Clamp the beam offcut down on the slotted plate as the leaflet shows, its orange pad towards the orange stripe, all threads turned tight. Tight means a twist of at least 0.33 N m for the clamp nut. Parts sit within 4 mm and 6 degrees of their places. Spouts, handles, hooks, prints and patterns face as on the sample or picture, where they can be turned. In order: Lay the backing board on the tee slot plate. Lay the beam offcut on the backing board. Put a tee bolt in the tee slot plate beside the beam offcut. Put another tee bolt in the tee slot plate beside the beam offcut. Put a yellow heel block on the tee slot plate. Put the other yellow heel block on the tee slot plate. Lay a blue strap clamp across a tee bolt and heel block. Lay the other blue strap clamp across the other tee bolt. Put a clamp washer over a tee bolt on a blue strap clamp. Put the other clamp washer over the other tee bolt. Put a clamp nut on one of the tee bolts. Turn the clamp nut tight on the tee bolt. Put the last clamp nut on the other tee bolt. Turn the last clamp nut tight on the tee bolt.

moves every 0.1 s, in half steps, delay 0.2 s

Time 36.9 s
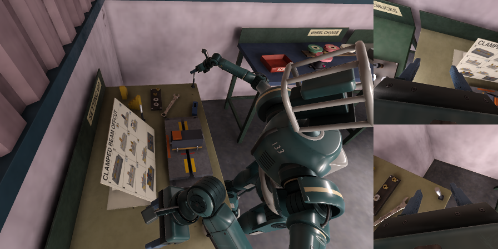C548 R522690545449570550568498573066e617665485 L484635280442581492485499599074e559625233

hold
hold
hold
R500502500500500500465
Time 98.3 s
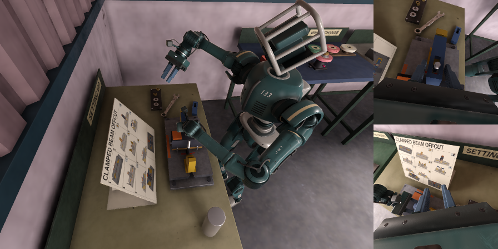C548 R480636438448569450431500572029e521628533 L508690417488569571599501516044e570654329

R515578556500472500500 L520440445500498500500
R532578553500472500500 L532460425500492500500
R542578552500474500500 L544488414500490500500
R550576553500478500500 L548502409500490500500
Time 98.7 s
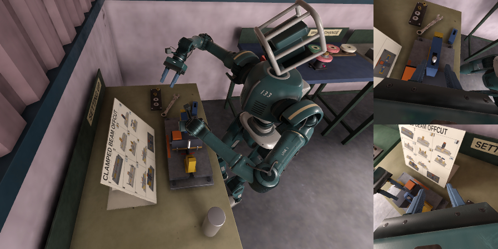C548 R480650448457569442419500559054e532636545 L510679410487569571599501517044e575649324

R556574551500480500500 L550504408499490498500
R559572549500480500500 L550504408501490497500
R559570549500480500500 L548504409502490499500e593494462
R559570549500480500500e581496526 L548506409500490500500
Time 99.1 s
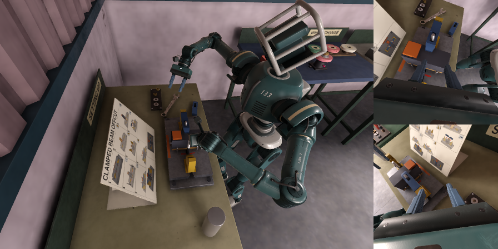C548 R492668461469569434409500542054e550638557 L522678388481569569597501526044e592648312

R559572549501480502500 L548504409500490500500
R559570549501480502500 L546504410499490498500
R560570551502480499500 L546504410499490498500
R560572551502478499500 L542504419500490500500
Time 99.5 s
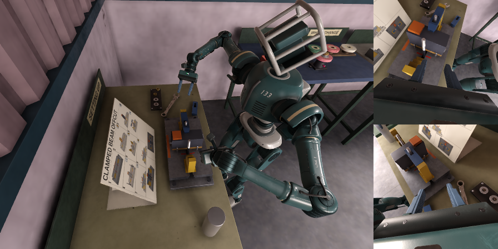C548 R505684472479569431404499529054e568637563 L532679369475569568594501533044e613648305

R559572549501478502500e549504502 L533502436500492500500
R554576543501480502500e535508501 L519502464
R547580536500482500500e517506502
R534574520502488499500e496506500 L499502498
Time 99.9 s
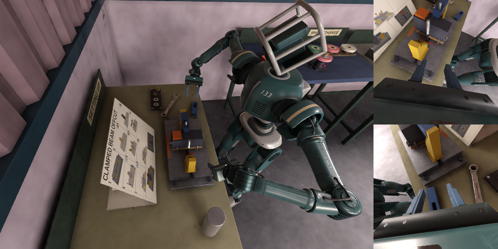C548 R517697481488569429401499516054e580636564 L540679354471569566592501539044e629646304

R518558504503494501500
R508534498
hold
hold
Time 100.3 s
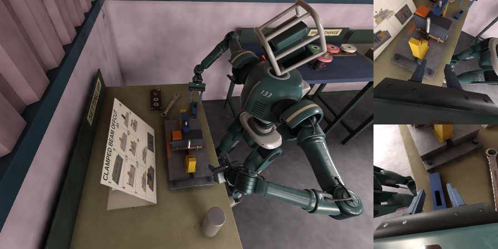C548 R525713486495570428400499506054e581638564 L541680352471569566592500539044e630646304

hold
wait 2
R499498498
hold
hold
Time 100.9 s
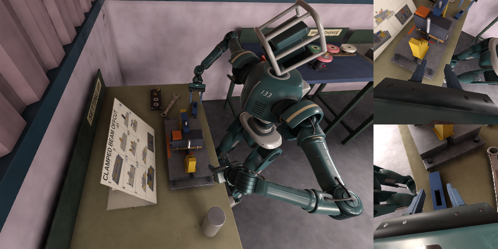C548 R525714486495570429400499506054e580638564 L541680352471569566592500539044e630646304

hold
R498522492
R498542485502498499500
R498544485
R499534489
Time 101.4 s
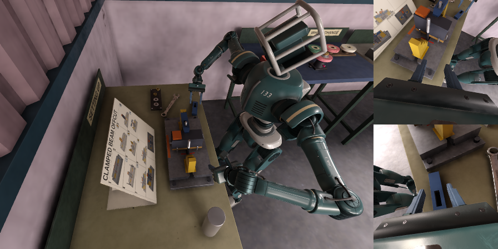C548 R524715485494570429400499506054e578638564 L541680352471569566592501539044e630646304

R501520493
hold
hold
hold
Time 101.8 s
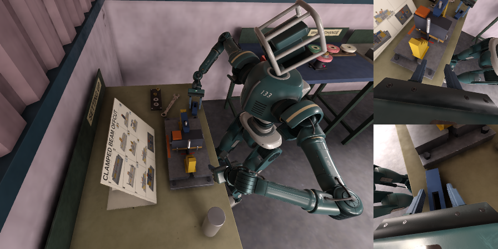C548 R524723482496570429400499505054e571639563 L541680352471569566592500539044e630646304

hold
R500500500500500500460
R500500500500500500460
R500500500500500500460
R500500500500500500460
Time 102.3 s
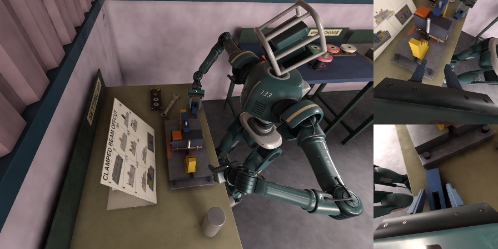C548 R524723482496570429400499505047e570639563 L541680352471569566592500539044e630646304

R500500500500500500466
hold
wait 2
R498474496
R499448489
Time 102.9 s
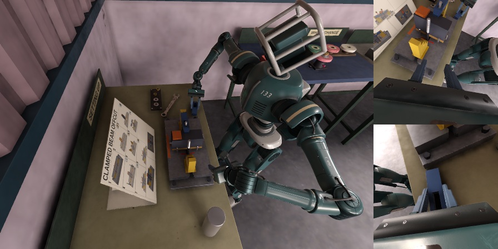C548 R524723482496570429400499505034e570639563 L541680352471569566592500539044e630646304

R499424466500498500500
R497412445500496500500e497494499
R495408432499496498500e483504498 L500500500
R494412428497496499500
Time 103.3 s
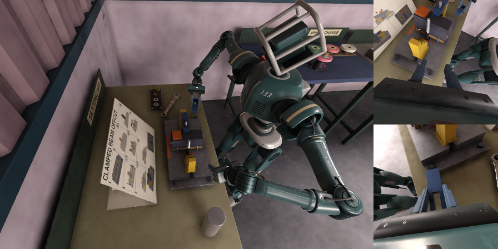C548 R524711478496571430400499505034e573637563 L541679352471569566592500539044e630646304

R494418423498494501500
R494422419500494500500
R493428413499496498500
R491434409497496499500
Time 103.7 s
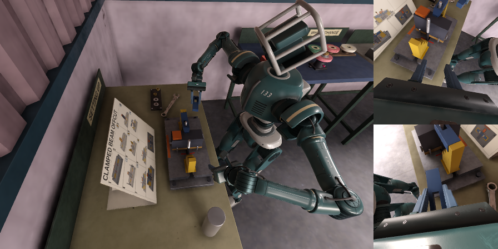C548 R522693462499571429400499501034e566638562 L541679353471569566592500539044e630645304

R492438406498494501500
R491444405500494500500
R489448401500494500500
R491452400498494501500e401482415 Le502500499
